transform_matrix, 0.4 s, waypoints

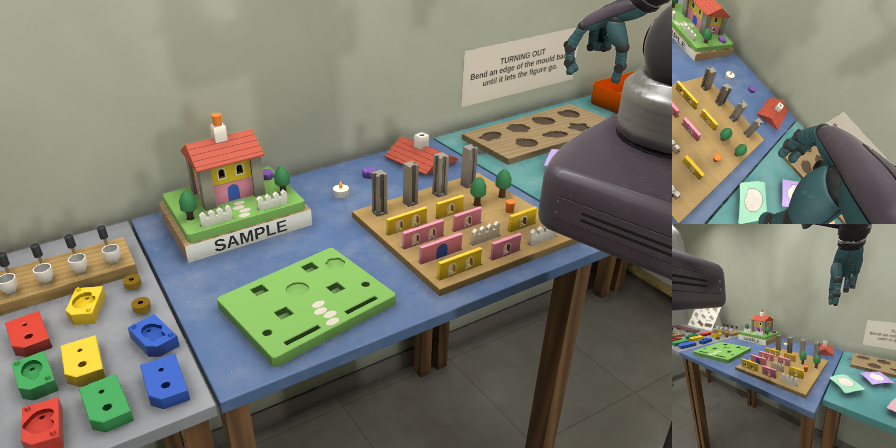R 332 -321 297, 0 0 -100, 100 0 0, 67, tips 15 6 124, 24 86 126, 6 88 125, -10 40 66, -22 39 59. Base. Camera -181 748 671, 64 -56 -52, -67 -74 -4
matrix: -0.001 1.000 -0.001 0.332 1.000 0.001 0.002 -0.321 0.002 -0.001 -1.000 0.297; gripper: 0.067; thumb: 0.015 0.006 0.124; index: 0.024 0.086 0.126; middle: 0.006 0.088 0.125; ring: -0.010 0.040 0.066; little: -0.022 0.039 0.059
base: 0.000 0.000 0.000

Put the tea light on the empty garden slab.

matrix: 0.000 1.000 0.000 0.415 1.000 0.000 0.001 -0.275 0.001 0.000 -1.000 0.257; gripper: 0.044; thumb: 0.016 0.023 0.123; index: 0.024 0.078 0.125; middle: 0.006 0.078 0.124; ring: -0.010 0.041 0.064; little: -0.021 0.039 0.057
base: 0.000 0.001 0.000
